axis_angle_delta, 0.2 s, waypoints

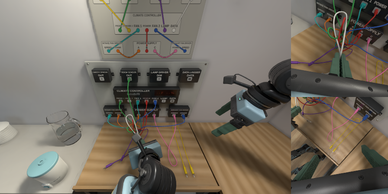R 428 -270 306, 22 29 -93, 80 -59 1, 110. L 436 26 170, 82 26 -52, 33 -94 5, 3. Base. Head 0 34. Camera 179 0 580, 83 0 -55, 0 -100 0

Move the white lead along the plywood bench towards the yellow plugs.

right position: 0.0 0.0 -0.1; rotation: 0.37 0.84 -0.39 0.2
left position: 0.0 -3.7 1.3; rotation: -0.99 0.12 -0.06 24.4; gripper: 0.0
base: 0.0 0.0 0.0
head: 0.5 -0.8
